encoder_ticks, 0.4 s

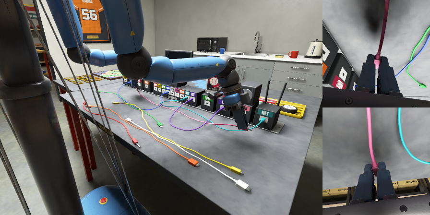R joints 23 0 91 -22 -79 63, 420 -449 78, 5 -42 -91, 99 10 1, 10. L joints -1 2 89 -24 -84 74, 478 295 78, 13 40 -91, -95 32 0, 10. Torso joints 831. Base. Camera -168 -625 377, 65 66 -39, 71 -70 -1
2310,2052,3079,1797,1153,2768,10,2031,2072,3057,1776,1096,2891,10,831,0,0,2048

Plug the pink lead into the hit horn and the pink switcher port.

2315,2028,3191,1847,1131,2558,0,1974,2038,3185,1800,1040,2763,0,831,0,0,2048
